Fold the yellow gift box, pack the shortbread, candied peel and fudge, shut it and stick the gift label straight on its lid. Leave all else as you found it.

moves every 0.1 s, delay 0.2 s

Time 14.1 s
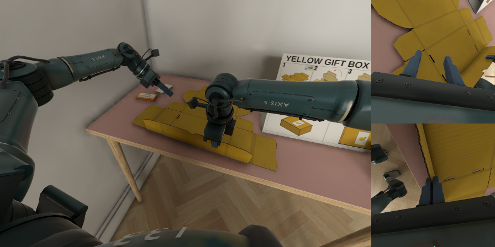C541 R522598332505599509538490592003e580532284 L481583394570572504536470412047e412540323 E524541

R502489500504501510500 L490506525494483498500
L490506525494485498500
L493504516496490499500
R500500500 L498502506
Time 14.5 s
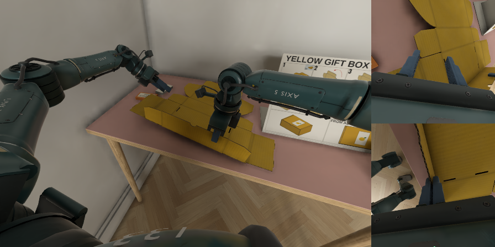C541 R521594334490599505541499591003e584534283 L477585405570570513554460426054e417542326 E524541

hold
hold
L507520502500501500500
L515536504500502500500
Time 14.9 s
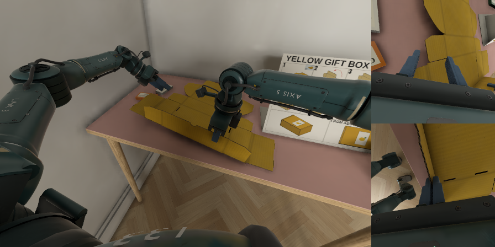C541 R521594334490599506541499591003e584533283 L475586409569570517560457433054e419543327 E524541

L523534500
L526517494500500501495
L525498492498498504500
R499501500 L521486494496497506492e507480503
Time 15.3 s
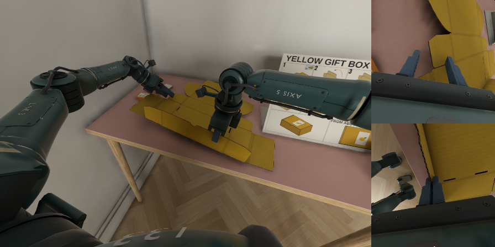C541 R521594334490599505541499591003e584533282 L480597410570570516559457432054e425548329 E524541

R498502500499500500500 L516485497495496508500e515479505
R497504501498499499500 L512493500494495509493
R497505501498498498500 L510500502494494511500
R497506501498498498500 L509504503495493512494
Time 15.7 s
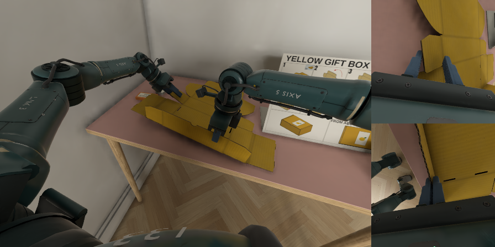C541 R521594334491599505542499591003e584533283 L489594408563576515565458436043e428542330 E524541

R497505501498498498500 L508505503496493513500
R497505500498498498500 L507507503496494513492
R497505500498499498500 L507508503496495513500
R497505501498499498500 L507508503498495513492
